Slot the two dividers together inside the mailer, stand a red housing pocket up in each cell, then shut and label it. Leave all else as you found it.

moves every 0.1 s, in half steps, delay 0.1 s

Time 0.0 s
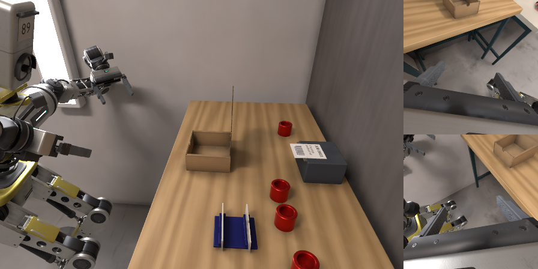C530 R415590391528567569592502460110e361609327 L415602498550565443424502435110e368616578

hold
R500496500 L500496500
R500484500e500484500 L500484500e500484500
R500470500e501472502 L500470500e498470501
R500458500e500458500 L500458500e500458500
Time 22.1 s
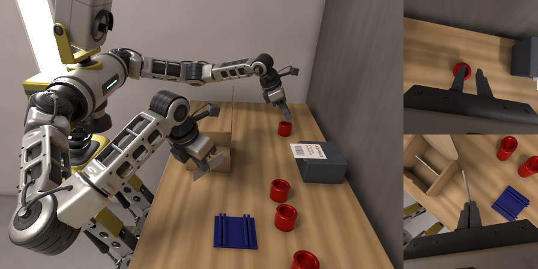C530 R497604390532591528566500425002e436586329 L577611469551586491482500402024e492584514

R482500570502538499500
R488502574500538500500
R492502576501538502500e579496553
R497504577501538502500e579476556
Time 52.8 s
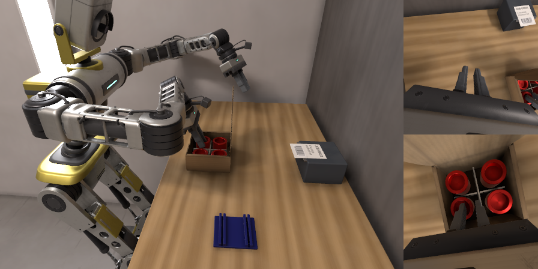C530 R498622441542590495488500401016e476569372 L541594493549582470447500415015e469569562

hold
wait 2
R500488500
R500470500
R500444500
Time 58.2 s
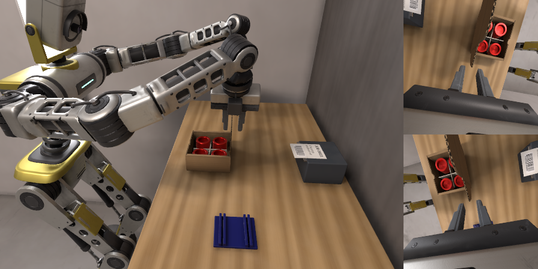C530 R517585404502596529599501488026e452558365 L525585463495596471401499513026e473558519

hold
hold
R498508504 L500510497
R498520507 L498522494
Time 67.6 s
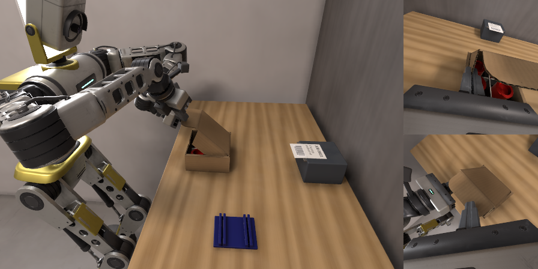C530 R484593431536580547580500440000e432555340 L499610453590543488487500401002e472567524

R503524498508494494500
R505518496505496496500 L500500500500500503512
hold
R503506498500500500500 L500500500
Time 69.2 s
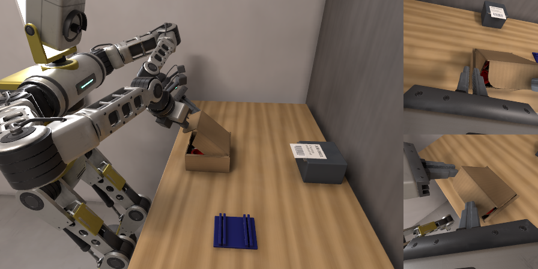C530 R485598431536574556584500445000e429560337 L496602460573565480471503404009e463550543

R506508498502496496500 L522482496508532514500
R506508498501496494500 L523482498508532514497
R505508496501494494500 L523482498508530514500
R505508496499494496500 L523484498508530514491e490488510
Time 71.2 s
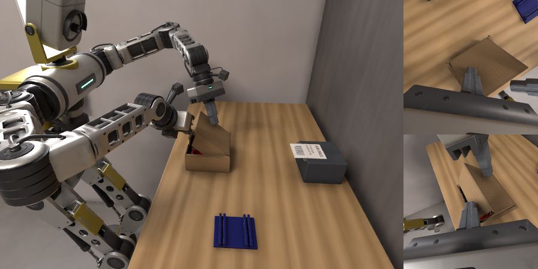C530 R487603430537567565592485463000e426567335 L508603442525591468421500439000e469549528

R500520497500492490500 L490516500
R496522498 L490516500
R496522498 L490518500
R496520498 L493518500e500502503
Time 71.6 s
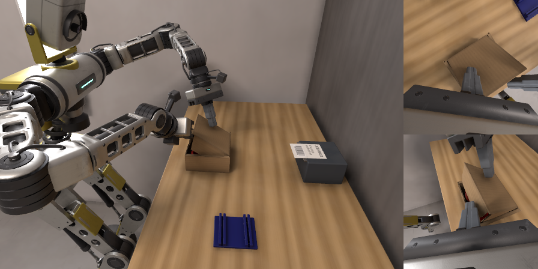C530 R486608430537564567593481468000e425569334 L506605443525591468421500439000e469550528

R496520498 L493518500
R497520500 L493518500
R497518500 L494516499
R497512500 L496514501
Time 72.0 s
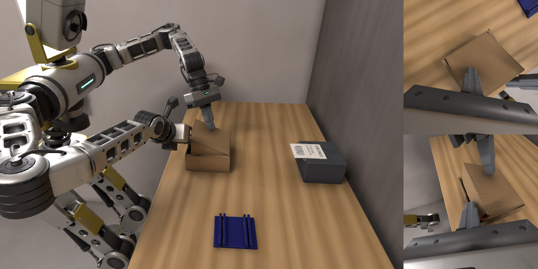C530 R485613430537565567593481468000e424571334 L505608443525591468421500439000e469550529

R493506500e498492497 L497510500
R486500501e492492496 L497510500
R477498502 L499508498
R471496504 L499510498
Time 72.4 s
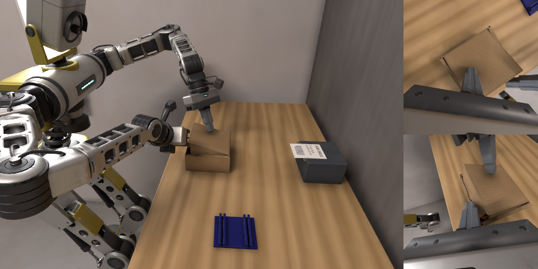C530 R482613431537564567592480467000e423570333 L504609443525591468421500439000e469551529

R471490504 L497514500
R474484502 L497516500
R481484502 L497514500
R488488501 L499512498
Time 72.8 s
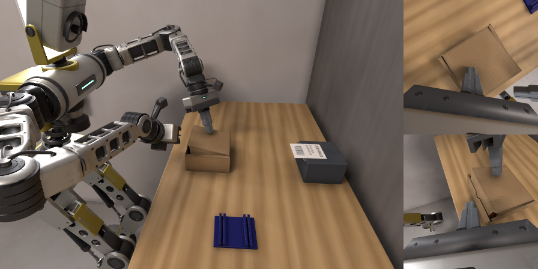C530 R476611431537564567592480467000e421570331 L504612443525591468421500439000e469552529

R494494502
R498498501
hold
hold
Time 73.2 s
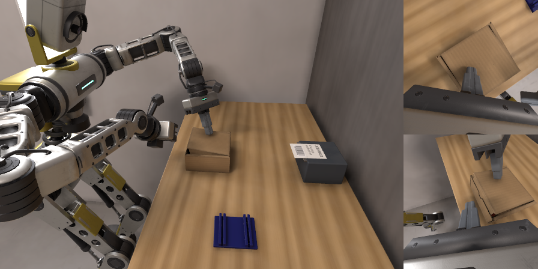C530 R475610432537564567592480467000e420569331 L504612443525591468421500439000e469552529

R500500500
L499504498
L495510496e502496496
L491518494
L488522491
L488522491
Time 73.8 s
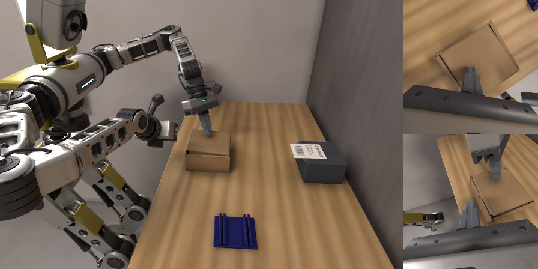C530 R475610432537564567592480467000e420569331 L503615442525591468421501439000e470552528

hold
L496508498
hold
hold
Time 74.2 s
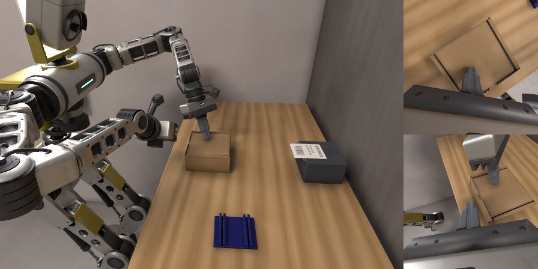C530 R475610432537564567592480467000e420569331 L502616441526591468421501439000e470552528

R500492500 L497496500
R500484500 L497484500
R500480500 L500464500
R500482500 L503452500
R500490500 L502458499
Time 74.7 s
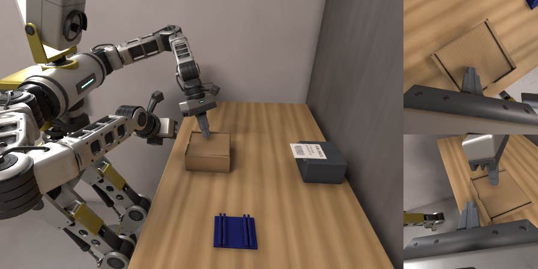C530 R475606432537564567592480467000e420567331 L501611441525591468421500439000e469550528

L500472500
L500484500
hold
R500500500
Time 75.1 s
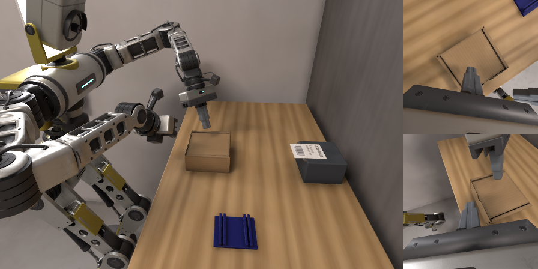C530 R475606432537564567592480467000e420567331 L501606441525591468421500439000e468548528

hold
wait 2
B505500500
B517500500
B532500500
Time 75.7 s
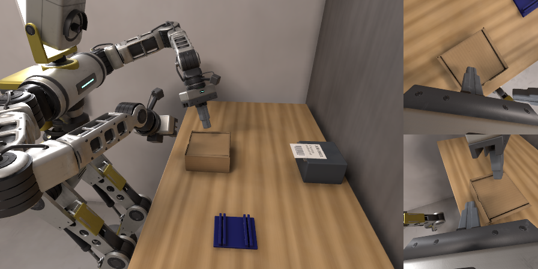C530 R477605431537564567592480467000e423567331 L504605441525591468421500439000e471548528

B542500499
B540500499
B527500500
B510500500
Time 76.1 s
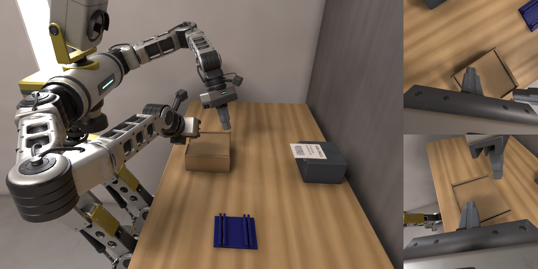C530 R494606429537565567592481467000e439567329 L521606439525591468421500439000e487548526

hold
hold
hold
hold
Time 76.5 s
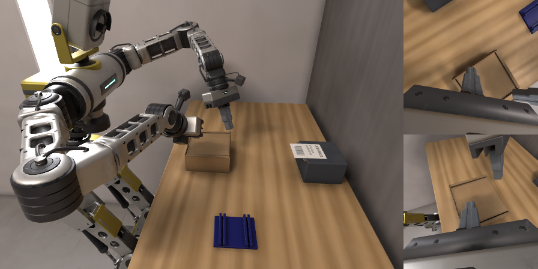C530 R493606429537564567592480467000e438567329 L520606439525591468421500439000e487548526

hold
R506496495498506504500 L506500498492496503500
R513492490494514509500 L515500496486492508520
R521486484494524515500 L522498496480488513500
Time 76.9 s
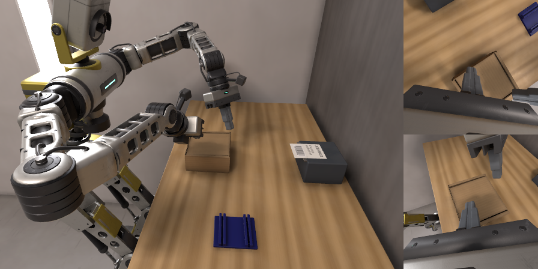C530 R495605428538567564591483463000e439566329 L521606438523590464423495437007e487550527

R527484480492530519500 L527496493474486515500
R529484479490530520500 L530498493471484514500
R529484479490530520500 L532500493469484515500
R528486477492532519500 L532500493469484515500
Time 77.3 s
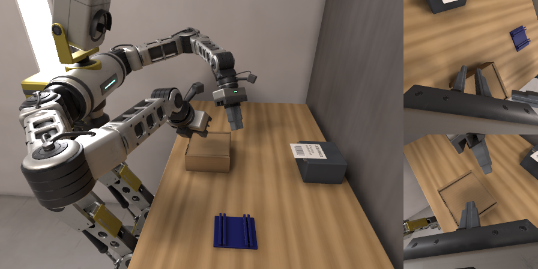C530 R501601423541576550583492444000e444561332 L528605437518583448432473432020e487557531

R529488476492532519500 L530500493469484515500
R529490476490532520500 L531500495471484514500
R529490479489530518500 L532500493471484514500
R524494482492524516500 L532500493470484517500
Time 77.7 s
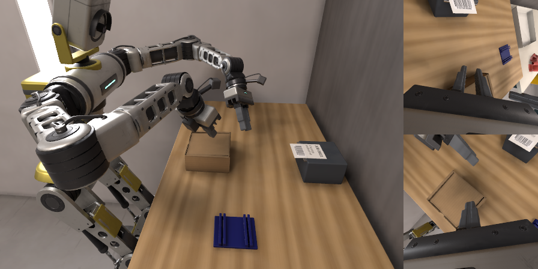C530 R507599418539585534568499426000e449556337 L534605435517572432444450433020e487565534

R516496485494518512500 L531502495470482517500
R508498491496510505500 L531500495469482515500
R503500498498504501500e500488503 L531500495469484515500
Re498490501 L534502495471484514500
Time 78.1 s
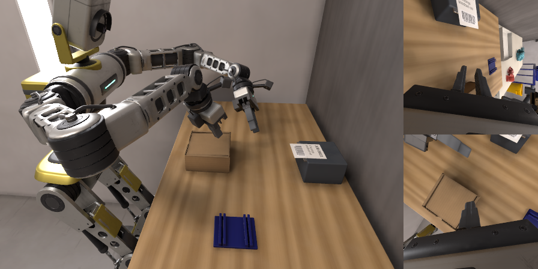C530 R509599416537588529561500421000e451554339 L541605434518557420460430441020e487574535

L534504495471484514500
L531504495469484515500
L532504496469484515500
L533502498469484515500
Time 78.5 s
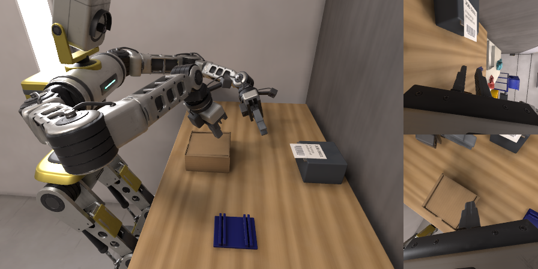C530 R509598416537588529561500421000e451554339 L548606433522540411476414455020e486583534

L533504498472484516500
L532506496472482516500
L532504496469482515500
L533506498469484515500
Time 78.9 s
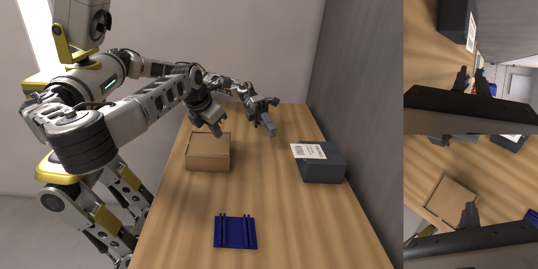C530 R509598416537588529561500421000e451554339 L556607433530523408492404473020e484593531

L532508499471484514500
L526506498477486512500
L520504500483490510500
hold
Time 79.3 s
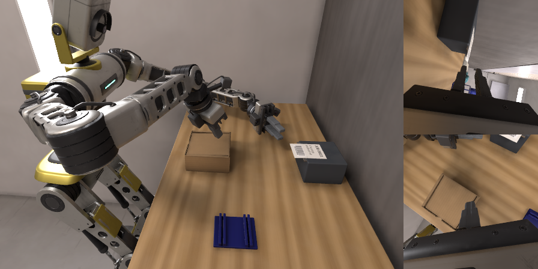C530 R509598416537588529561500421000e451554339 L562608433538510408503400491020e483601526

hold
hold
hold
L504506492
L508512481
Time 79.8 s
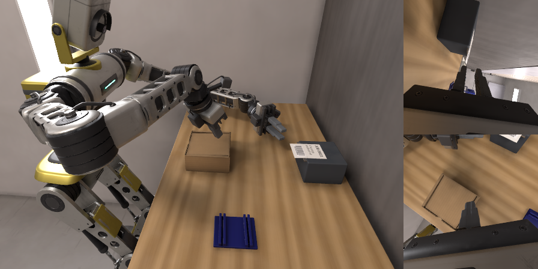C530 R509598416537588529561500421000e451554339 L562609433538509408504400491020e483601525

L512516469499502498500
L514518465
L514516465500502500500
L512508469
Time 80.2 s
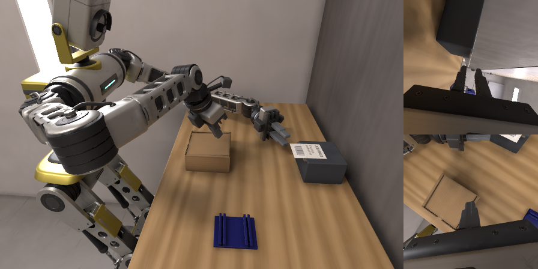C530 R509598416537588529561500421000e451554339 L564612426537509407503400492020e484603515

L510504473
L507502480
L504502489
hold
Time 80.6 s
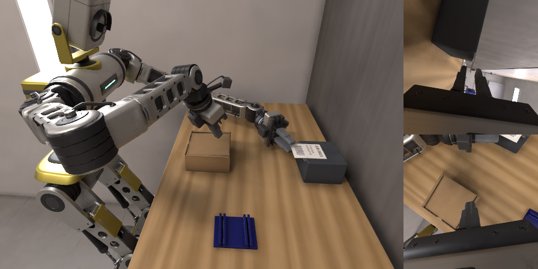C530 R509598416537588529561500421000e451554339 L566613421536509407503400492020e485602509

hold
L500500500500500500480
hold
hold
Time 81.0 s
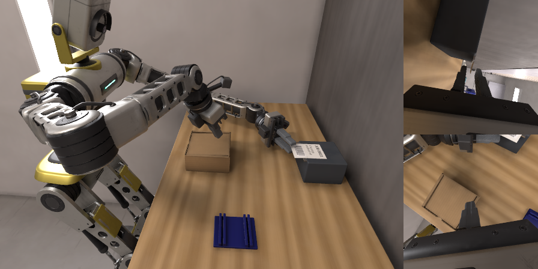C530 R509598416537588529561500421000e451554339 L567613421537509407503400492003e485602509

hold
hold
hold
L497492500
L491480502
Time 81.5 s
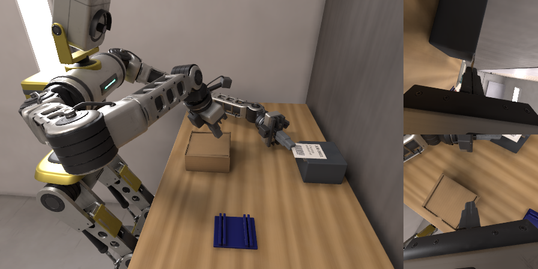C530 R509598416537588529561500421000e451554339 L567613421536508407503400492000e485601510

L478464504
L467454512
L447454527501502502500
L428462541
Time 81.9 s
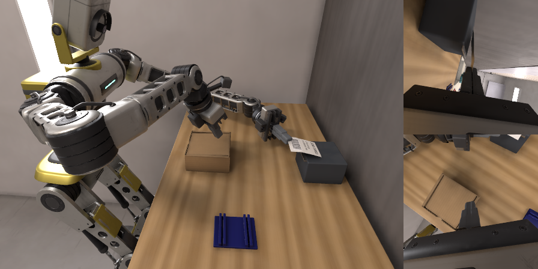C530 R509598416537588529561500421000e451554339 L561605422537509407503400492000e485598522

L412470546503504500500
L403476544503506500500
L399484538
L398490534503504500500
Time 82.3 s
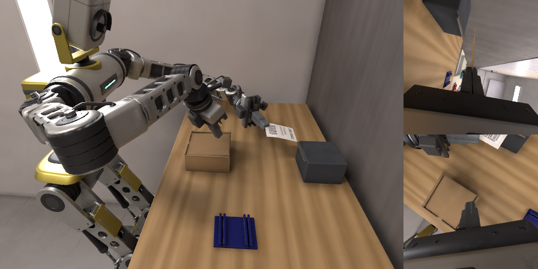C530 R509598416537588529561500421000e451554339 L542599432534511407503401490000e479591543

L396500528504504502500
R501500502 L396506525
R502496516 L397514519503500500500
R505494536 L398518516503498500500
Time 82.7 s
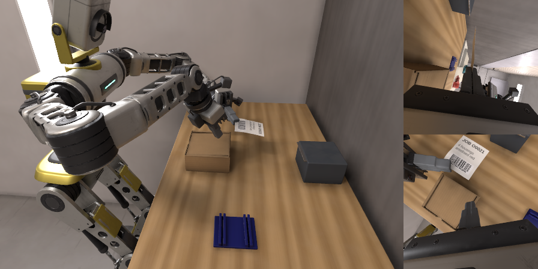C530 R509598417537588529561500421000e452553340 L519599438533513407505401488000e472580556

R509496566 L401524511503498500500
R512498586 L409528508504498502500
R509502576 L432524506
R505506551 L455516503
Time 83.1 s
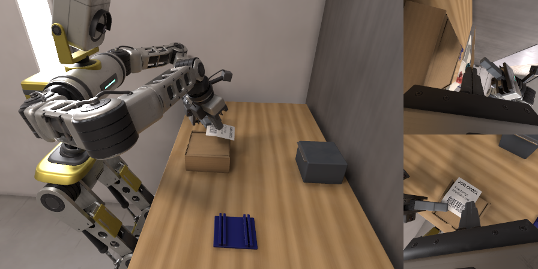C530 R511598432537588528561500421000e462551351 L498604441535515408506401486000e469574560

R503504525 L477510499
hold
R500500500
hold
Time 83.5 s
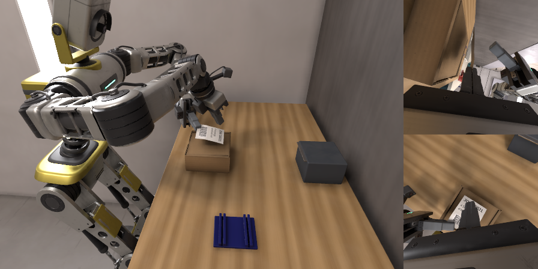C530 R512598436537588528561500421000e464551354 L494606441535516408506401485000e469575560

R500502500
R500510500 L500508500
R499522498 L500516500
R500530497 L500522497
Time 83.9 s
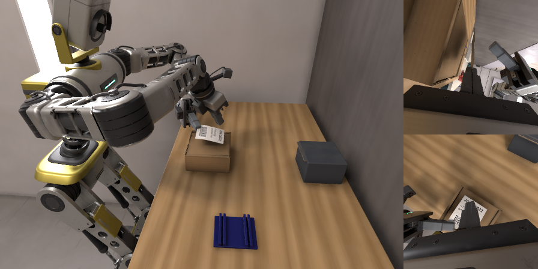C530 R512600436537588529561500421000e464552354 L494607441535516408506401485000e469576560

R500534497 L500524497
R500536500500498500500 L502524499
R500534500 L500520500
R499532498 L500510500500498500500
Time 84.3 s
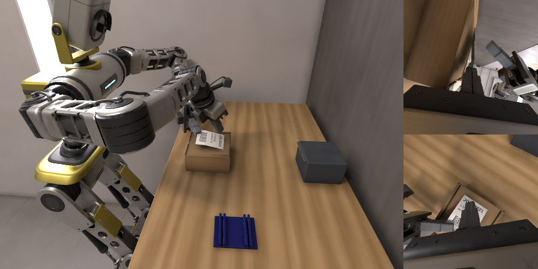C530 R512607436537588529562500421000e464556353 L495612440535516408506401485000e469580559

R499530498 L500504500
R500526500e502504503
R500524500
R500520500
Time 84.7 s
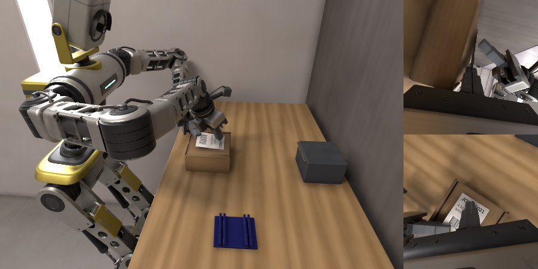C530 R512614436537588529562500421000e465558353 L495613440535516408506401485000e469581559

R499520498 L500498500500500500513
R500512500 L500492500
L500488500
hold
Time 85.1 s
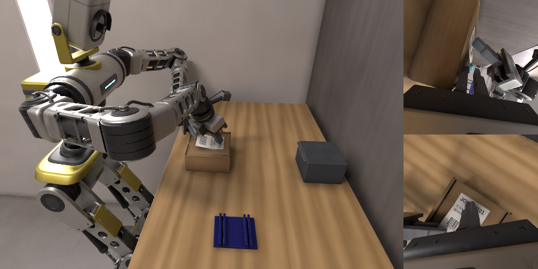C530 R512616436538588529562500421000e465559353 L494612440535516408506401485013e469580559

L500498500
L489500506
L478500511500498500500
L472500513
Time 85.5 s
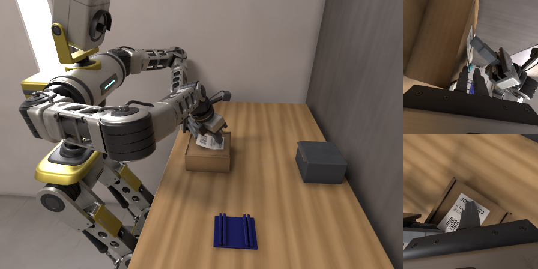C530 R512616436538588529562500421000e465559353 L493611441536516408506401486013e468579560

R500506500 L476500511500498500503
R496498501 L490494513496494498500
R491490502 L505484514491488494508
R480482503 L515474516484482492500e488514507
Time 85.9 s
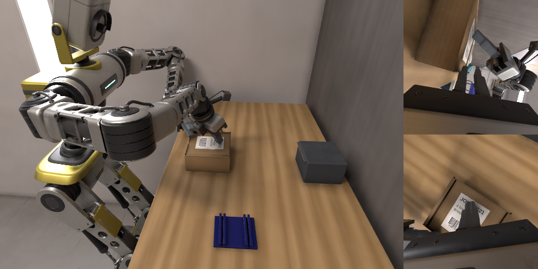C530 R511615436537588529562500421000e465558353 L489610444540513409505401488021e465581563

R470484503 L518466521480478490503e486516508
R471498504 L517470520481480492500e489516506
R478512504 L512480513487486492500
R488518501 L508490507492492496500
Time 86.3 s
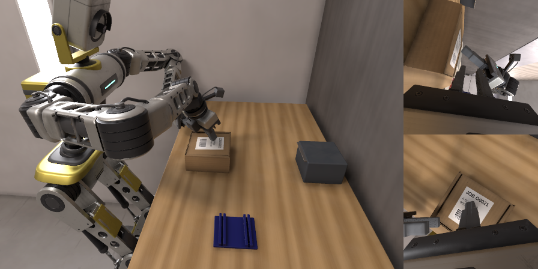C530 R505614437537588529562500421000e464557352 L493604448553499415500400501024e463584564

R493516500 L501496502
R494502499
R491488502
R480482503
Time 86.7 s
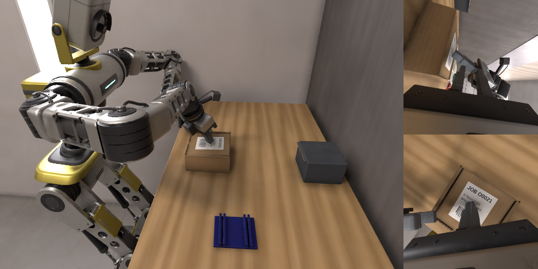C530 R504615436537588529562500421000e464558352 L493603448555496416498400503024e463584564

R469486505
R471498504
R477512502
R486520501
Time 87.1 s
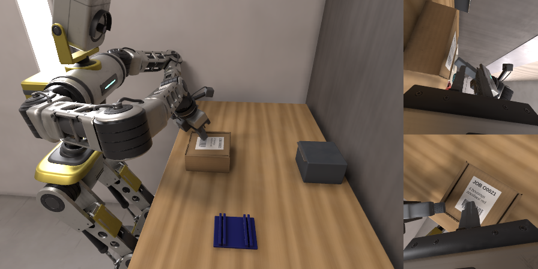C530 R498614437537588529562500421000e463557351 L493603448554497416498400503024e463584564

R494518502
hold
R500504500
hold
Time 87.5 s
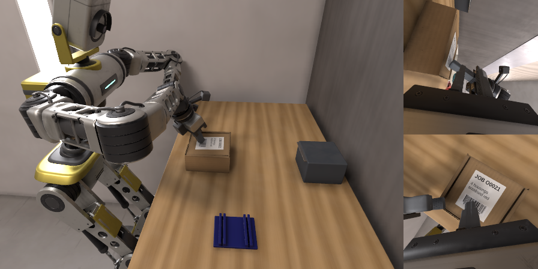C530 R497616438537588529562500421000e464558351 L493603448554497416498400503024e463584564

hold
R499486498 L513490498498494497507
R497468492500500500520 L525478494495488496519
R487446470e470468473 L536468491492484493500
R475432443500500500535 L540462490492482493507
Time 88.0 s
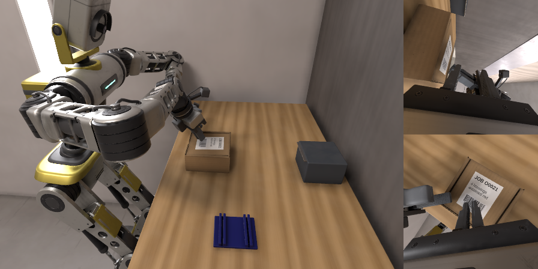C530 R495610435537588529561500421020e461555348 L498599447560492421495400506043e466585561

R468430429 L536466491492484493500
R468436429500500500508 L530474493494486495500
R474450445 L518486497
R483468463
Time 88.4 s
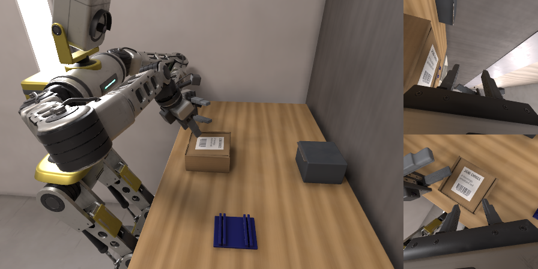C530 R489596421538588529561500421050e446551336 L504593446567487427491401510050e470585556

R492486483
R498496494
L500500500
hold
L501496502499498498500
